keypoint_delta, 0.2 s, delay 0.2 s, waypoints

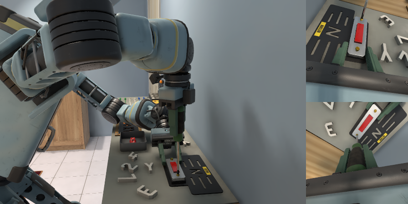R 63 221 644, 1 100 1, 56 -2 83, 29. L 56 361 746, 10 50 -86, -99 1 -11, 42. Base. Camera 381, 0 22 98, 100 1 0

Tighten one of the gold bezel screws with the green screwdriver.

R502500500508500535491501466 L501499499511501502488501499 B500500500
